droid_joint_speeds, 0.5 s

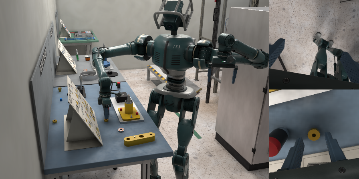R joints 86 40 -107 88 -93 71 -86, 500 -216 896, 0 0 -100, 71 71 0, 42. L joints 116 87 -86 120 -73 115 -123, 311 390 1168, 0 0 -100, 34 -94 0, 110. Torso joints 452. Base. Camera 1668 674 1608, -81 -48 -35, -51 86 0

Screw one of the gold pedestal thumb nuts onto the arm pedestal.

[-0.09, -0.03, -0.02, -0.06, -0.05, -0.08, -0.01, 0.62, 0.00, 0.00, 0.00, 0.00, 0.00, 0.00, 0.00, 0.00, 0.000, 0.000, 0.000, 0.000]
